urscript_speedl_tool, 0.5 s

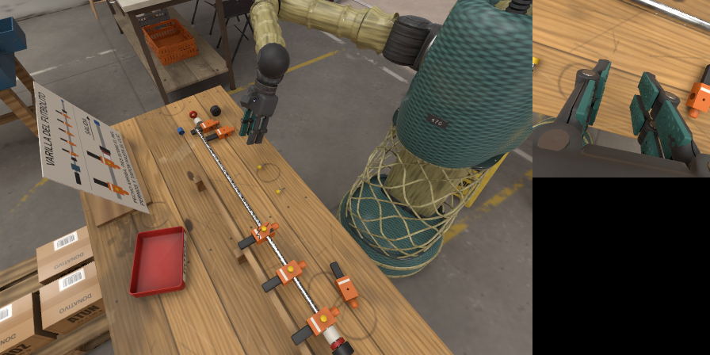R -74 608 637, -33 92 -23, -54 2 84, 36. Base. Camera 734, -4 79 61, 100 4 0

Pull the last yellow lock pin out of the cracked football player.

speedl(in_tool([0.063, -0.197, 0.004, 0.06, 0.67, -0.06]), a=5)
rq_move(174)
set_base([0.000, 0.000, 0.000])
